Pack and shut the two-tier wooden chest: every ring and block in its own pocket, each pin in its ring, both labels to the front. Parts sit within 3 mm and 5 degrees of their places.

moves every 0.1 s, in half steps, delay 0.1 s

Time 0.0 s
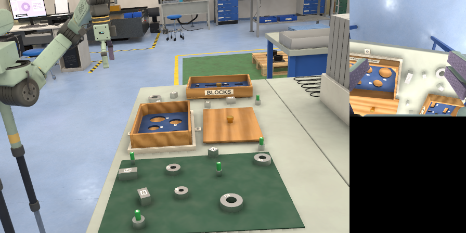C522 R431575567500600500491500600120e384553633

hold
R511506511500494500500
R526516530500486500460
R543528551500476500460
R556534567500470500460
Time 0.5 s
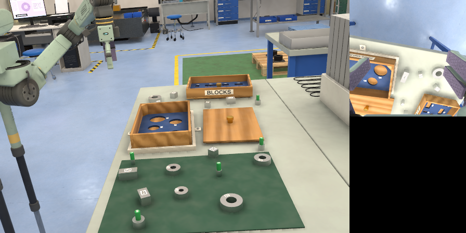C522 R435577571500600500483500599114e383554633

R563536572500468500461
R563538574500466498500
R563538572502466498500
R563538574502466500500
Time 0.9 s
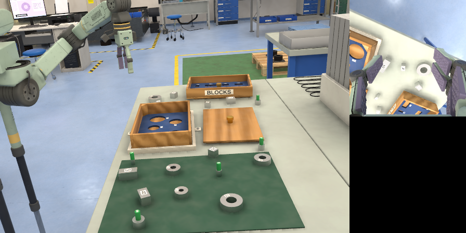C522 R448585586500600499460500592080e382559636

R563540572500466500500
R562542570500468498500
R558554569502470498500e508516502
R550566559502474498500
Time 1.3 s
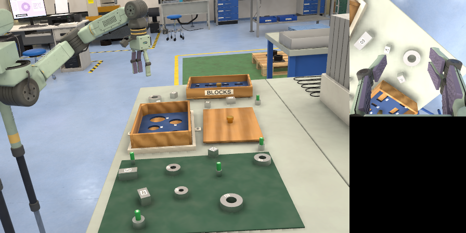C522 R461594602499600499439500579072e384563637

R537574544502480498500
R526580528502486498500
R515570513502492498500
R506550506
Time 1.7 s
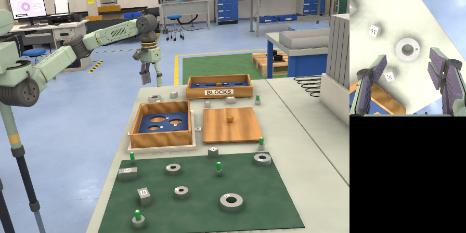C522 R468610610500600500429500571072e386569639

R500526502
R500510500
hold
R500500500
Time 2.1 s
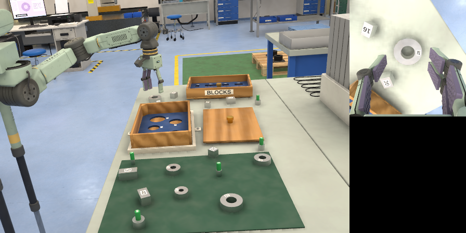C522 R469616610500600500429500570072e385573640

hold
R500512498
R500532498
R498540500
R498536500498500500478
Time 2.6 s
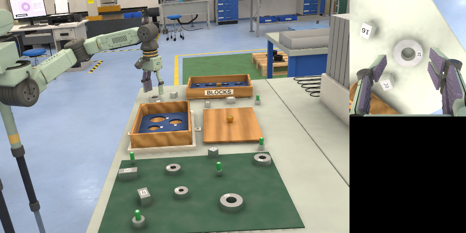C522 R469619610500600500429500570072e385574640

R500522498
R500510500500500500500
R500504500
hold
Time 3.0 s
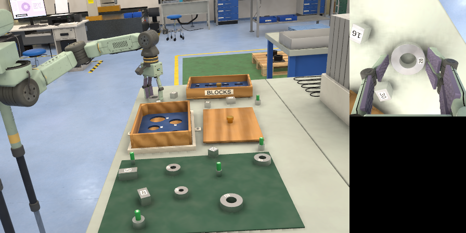C522 R469624610500600500429500570061e385577641

hold
R500470498
R500440494
R503414480500498500490
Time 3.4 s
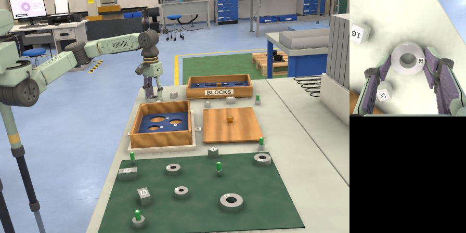C522 R469622610500600500429500570057e385576641

R504408460
R506428432500496500500
R506450407500494500500
R508476397500492500500
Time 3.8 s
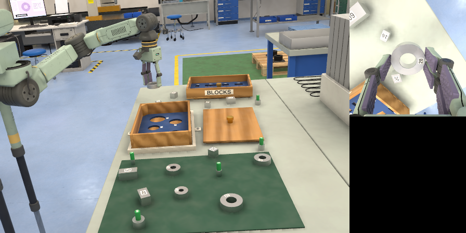C522 R469605602500600500427500569057e389567636

R509490393500492500500
R509496393500492500500
R509496391498492500500
R507496391498492500500
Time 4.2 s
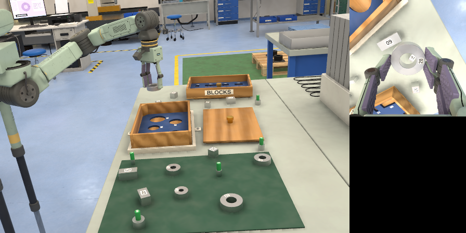C522 R471602579500600500423500564056e399563628

R507498393500492500500
R508512397500492500500
R508530405498492498500
R508556427498494498500
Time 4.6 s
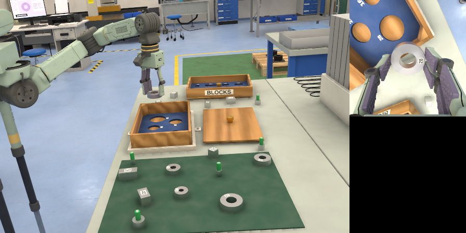C522 R473603556499600500419499559056e409561616

R503570456
R501564480
R500542494
R500518500
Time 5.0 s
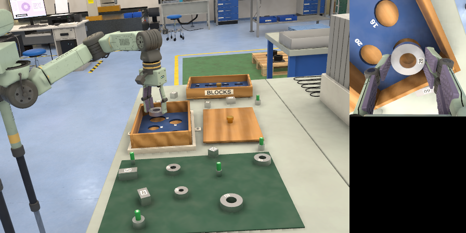C522 R474616545500600500418500557056e414566612

hold
hold
R500498500
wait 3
R500500500
R500502500498500502500
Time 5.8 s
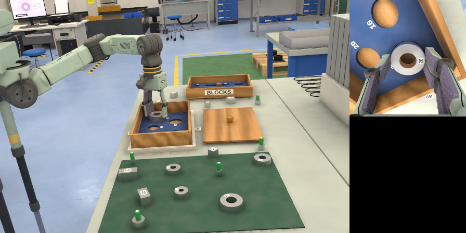C522 R474618545500600499418501557056e415567613

R500504500
R500506500
R500508500
R500510500
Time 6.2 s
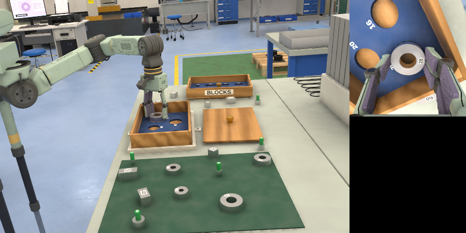C522 R474619545499600499418500557056e415568613

hold
hold
hold
hold
R500500500500500500510
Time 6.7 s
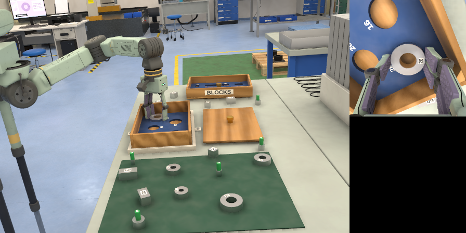C522 R474621545499600499418500557057e415569613

R498500500500500500507
hold
R500500500
hold
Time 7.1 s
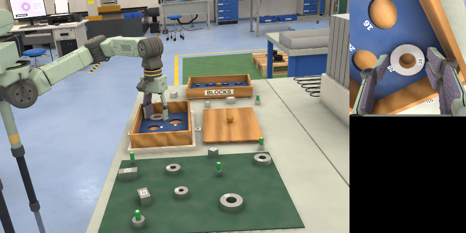C522 R474621545499600499418500557064e415569613

hold
R500476500
R500450500
R500434500502500500500
R500434500
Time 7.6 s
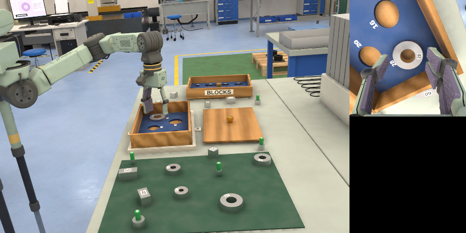C522 R474614545499600499418500557064e414567613

R500446500502500500500
R500466500
R500484500
hold
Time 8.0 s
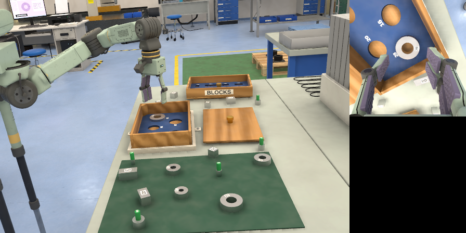C522 R474604545500600500418500557064e414561610

hold
hold
B503499499
B511498497
B523495493
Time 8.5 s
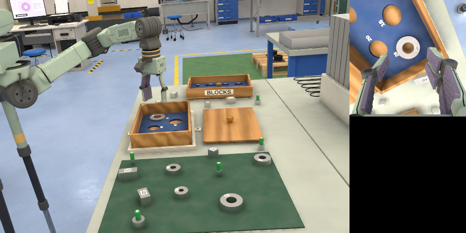C522 R475604545500600500418500557064e414561610

B536492490
B547490487
R502504500500500500500 B555488484
B559487483
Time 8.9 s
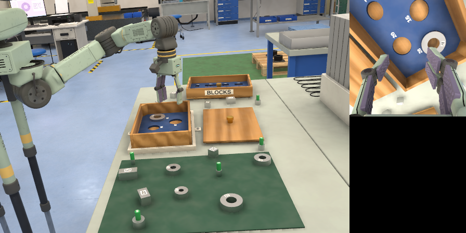C522 R491604537500600500420500560064e430561605

B563486482
B564486481
B563486481
B557487483
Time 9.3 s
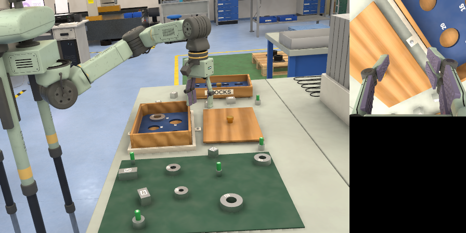C522 R517604522500600500423500564064e459561594

B550489486
B540491489
B530493491
B518496495
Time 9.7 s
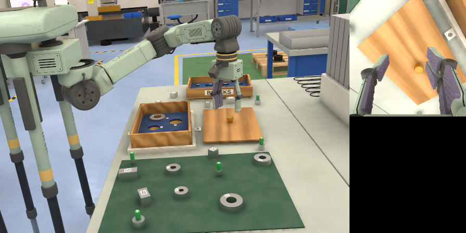C522 R536604510500600500426500567064e483561583

hold
R498496500
hold
hold
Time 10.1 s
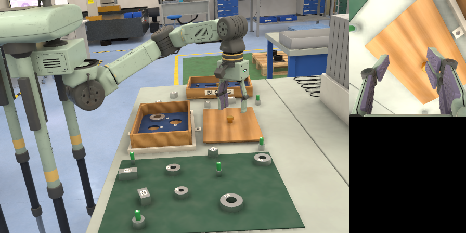C522 R538604508500600500426500568064e487561581

hold
hold
R507502472
R515504440500500500496
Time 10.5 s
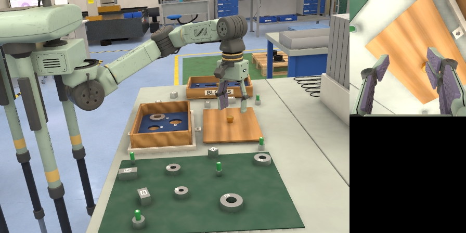C522 R538604508500600500426500567064e487561581

R520506415
R524506404
R525506399
R526506393
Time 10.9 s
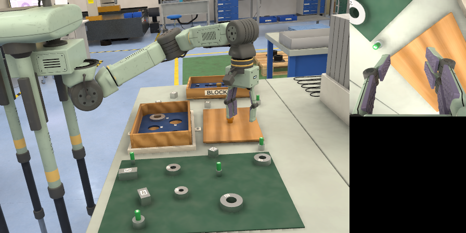C522 R543605489499600500426499568060e494561566

R524506397
R523510400
R522522408
R518534427
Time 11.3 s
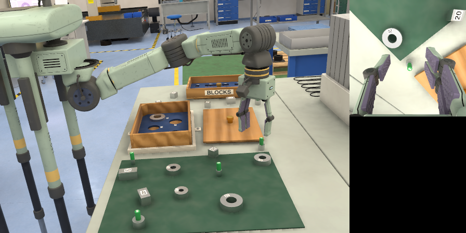C522 R548607467499600500426499568060e498563543

R512536457
R505534483
R502520498
R500508502
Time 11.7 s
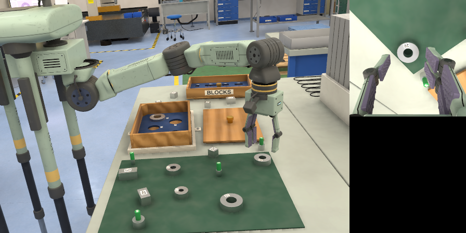C522 R550614459499600500426500568060e499568532

hold
hold
R500520500
R500538502
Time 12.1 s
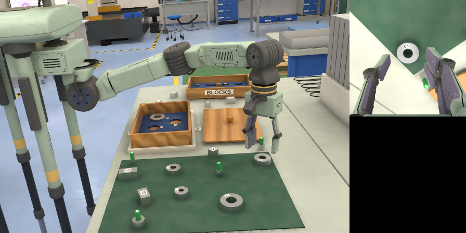C522 R550615460500600500426500568060e499568533

R500542502
R500528500500500500478
R500516500
R500508500
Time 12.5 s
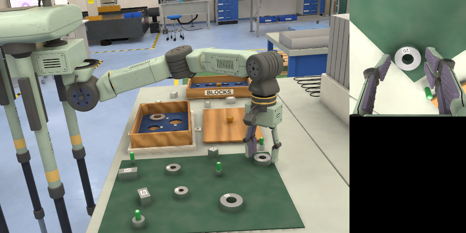C522 R550622460500600500426500567056e500571534

hold
hold
hold
hold
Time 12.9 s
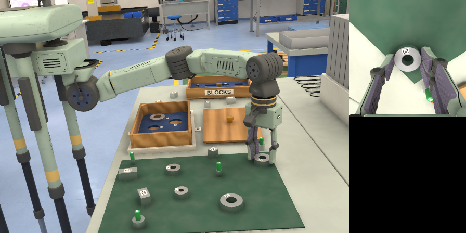C522 R550623460500600500426500567045e500572534

R498500500500500500490
hold
hold
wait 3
R496468503
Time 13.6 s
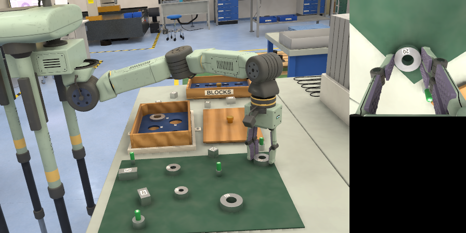C522 R550623460500600500426500568044e500572535

R492438510
R475420529
R460426553
R447448572
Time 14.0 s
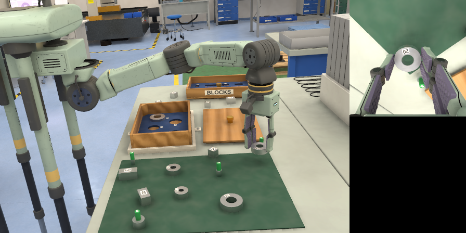C522 R547613463500600500426500567044e499567537

R437472584
R432486587
R432490587
R432492587
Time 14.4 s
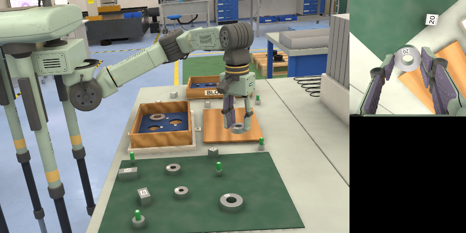C522 R535605479501600499426501567044e495560559

R430494589
R430492591
R430492589
R432494587
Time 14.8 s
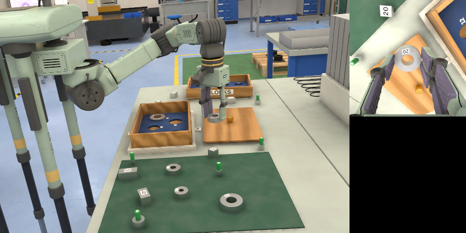C522 R520603498501600500426501567044e486559581

R430494589
R430492589
R432494587
R432508587
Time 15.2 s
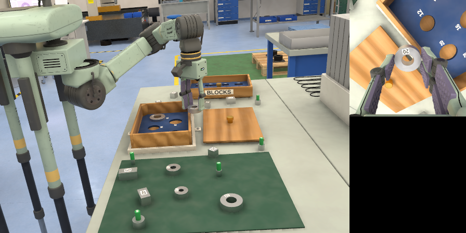C522 R506602517501600500426501567044e474560599

R437526582e425530574
R451554563e439540561
R469572539e463546542
R483566520e481538526
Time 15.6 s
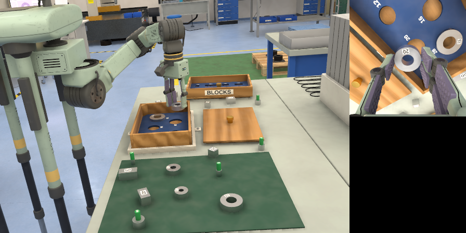C522 R493607533501600500426501567044e459566615

R493542507498500502500e492522512
R498522502
hold
R500500500
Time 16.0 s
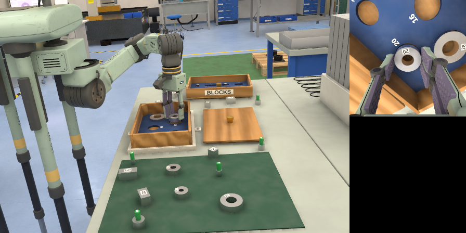C522 R491618536499600499426500567044e456572618

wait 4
R500500500
R500502500500500502500
R500504500
R500506500
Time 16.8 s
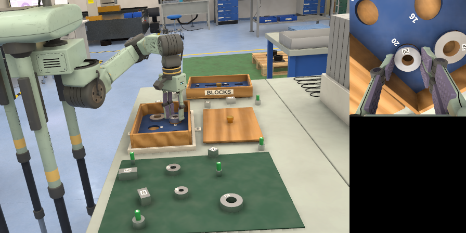C522 R491618536499600499426500567044e456572618

R500508500
R500510500
R500506500
hold
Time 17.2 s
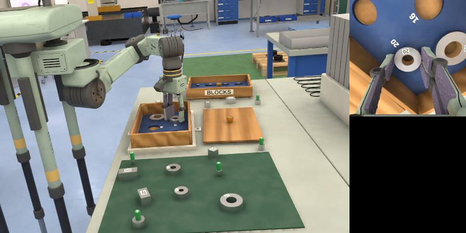C522 R491620536498600499426499568044e457573618

hold
R500500500500500500510
R500500500500500500507
hold
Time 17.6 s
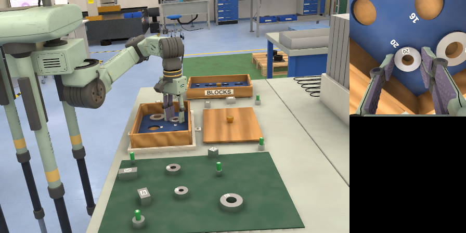C522 R491620536498600499426499568047e457573618

hold
hold
hold
R499472496
R499444486500500500496
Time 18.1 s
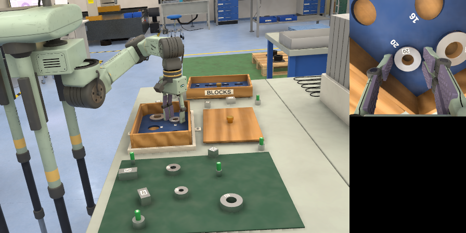C522 R491620536498600499426499568052e457573618

R501430463
R502434436
R501456414
R501482400
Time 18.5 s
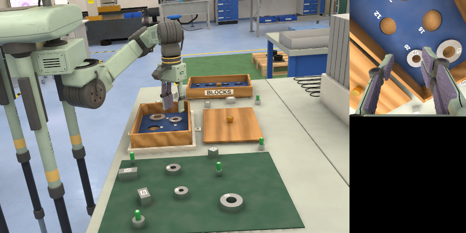C522 R491606526499600499426499568048e462564612

R501496394
R501500392500500498500e570482413
R501502394e572500408
R501504394e563498406
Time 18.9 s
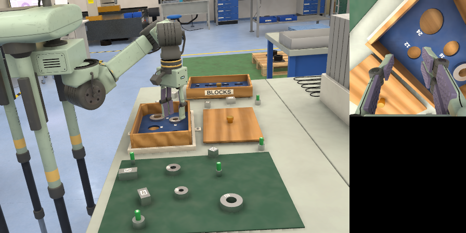C522 R491605503499600500426499568048e477557594

R503504393e560506400
R502504396e555516399
R501504392e544510395
R503504391e530498396
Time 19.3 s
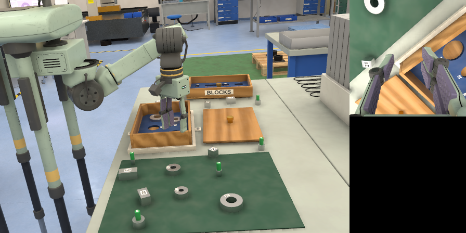C522 R491605481499600500426499568048e490558573

R501502394
R503502393
R503504393
R503504393500500498500
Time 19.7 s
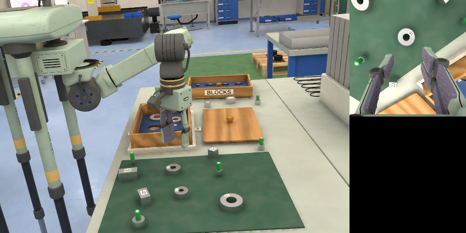C522 R492606458499600500426499567048e495557550

R502504396
R502506396
R502518408
R503532424
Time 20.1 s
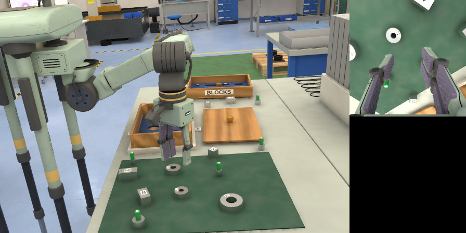C522 R492607436499600501426499567048e494558527

R503538455
R505534483498500498500
R504522499
hold
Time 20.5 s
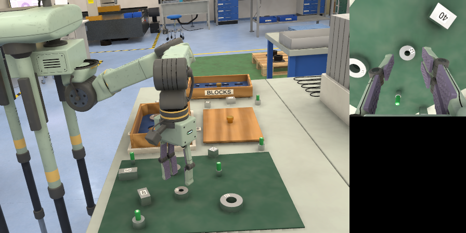C522 R492614427500600501426499567048e493562517

hold
hold
R502520500
R502540500
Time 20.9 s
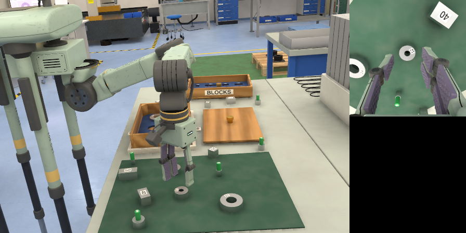C522 R492614427500600500426500567048e494562517

R500544502
R500532502500500500478
R500516500
hold
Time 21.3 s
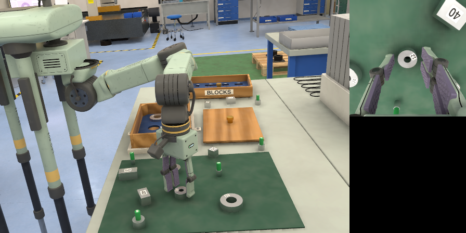C522 R492622428500600500426500567044e495566518

R500502500
hold
hold
R499470504
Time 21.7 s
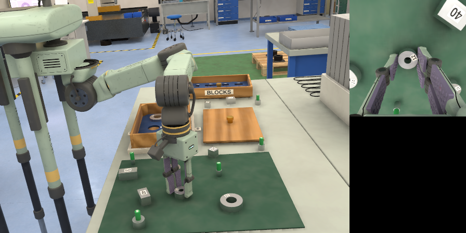C522 R492623428500600500426500567033e495566518

R499440515500500500490
R500422539
R499426566
R499448588
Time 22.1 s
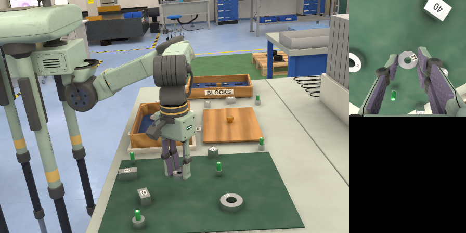C522 R492611433500600500426500567032e494561521

R498470604
R498486613
R496490613
R496492613
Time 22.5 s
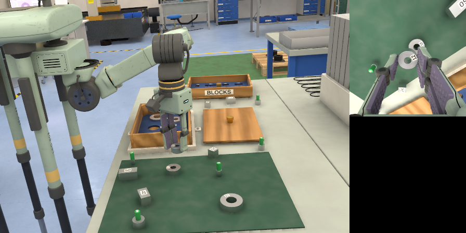C522 R492604455500600499426501567032e495556542

R498492613
R498492613
R498492613
R496492615
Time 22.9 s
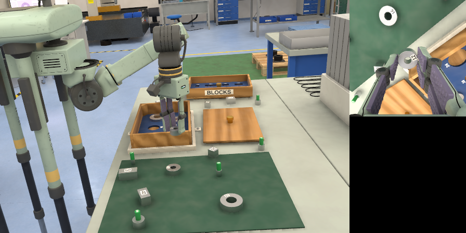C522 R491603479500600499426501567032e492557565

R496494613
R497508611
R498526604
R499552578
